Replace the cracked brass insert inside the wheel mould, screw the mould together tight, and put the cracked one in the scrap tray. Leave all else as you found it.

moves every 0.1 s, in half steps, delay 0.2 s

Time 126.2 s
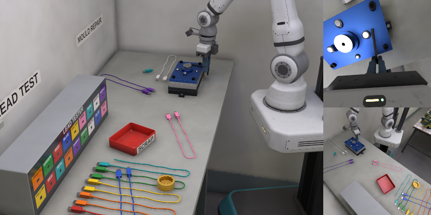C530 R546710697500600500550500587006e595582659

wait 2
R500476500
R500452502
R497436505
R488438516
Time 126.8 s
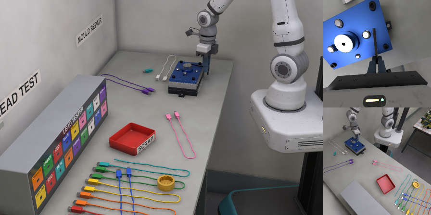C530 R546708697500600500550500587005e596582658

R470462540
R455488561
R458506558
R470506538
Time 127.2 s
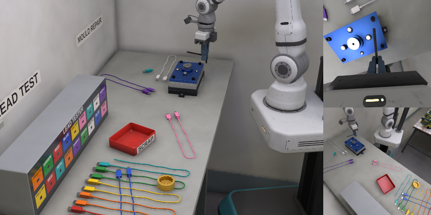C530 R543696700500600500550500587005e600581656

R488502516502502500500
hold
hold
R500498500
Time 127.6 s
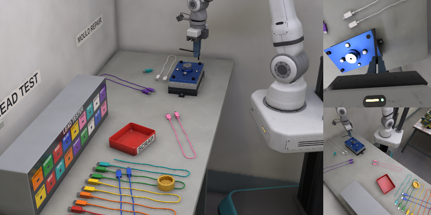C530 R536697709500600500550500587005e594583662

hold
hold
R500500500
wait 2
R503506497500480500500
R508510492500462500500
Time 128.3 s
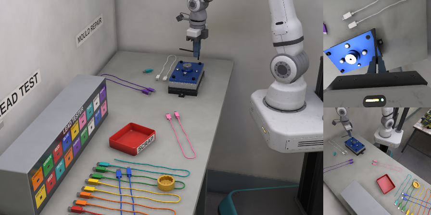C530 R536697709500600500550500586005e594583662

R508512492500460500500
R508508494500468500500
R503506497500482500500
hold
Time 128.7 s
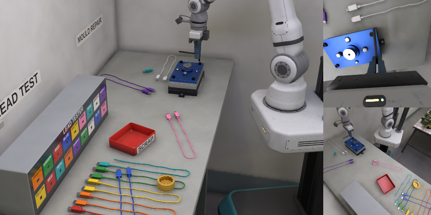C530 R537699708500600500532500595005e594583662

hold
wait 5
R500502500
R500508500
R500512500
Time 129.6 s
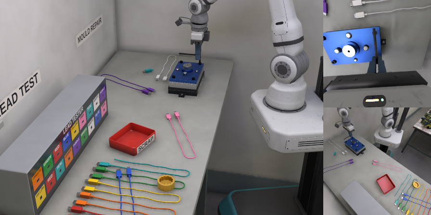C530 R538700708500600500525500597005e594583662

R500510500
hold
hold
R500500498500482500500
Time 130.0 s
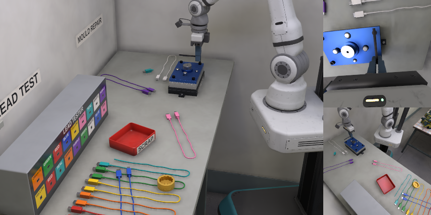C530 R538702708500600500525500597005e593584663

R499500498500462500500
R499500496500444502500
R499500496500430502500
R501500494500408500500
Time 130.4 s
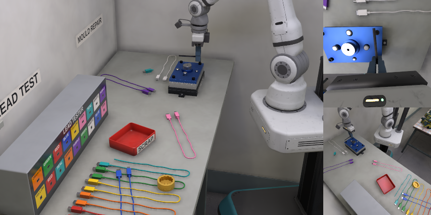C530 R538702707500600500512500599005e593583662

R501500494500388500500
R503500495500378500500
R505500495500384500500
R502500499500426500500
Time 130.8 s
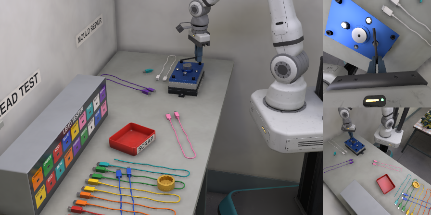C530 R538702706500600500451500587005e593583662

R500500500500470500500
hold
hold
R500500502500506502500
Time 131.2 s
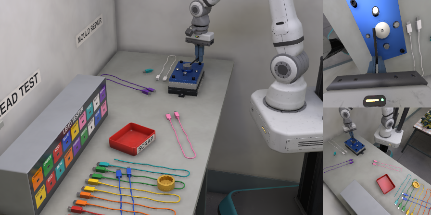C530 R539702705501600500412501548005e594583661

R498500501500512502500
R498494501
R498486501502504500500
R496474501502502500500
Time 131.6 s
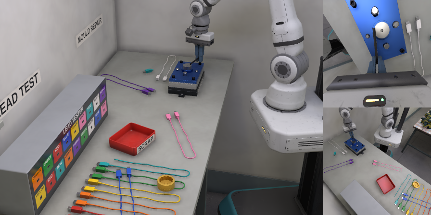C530 R539702705500600499414500551005e594583661

R487468503502504500500
R459478509500510500500
R431492512498516500500
R418504516498518500500
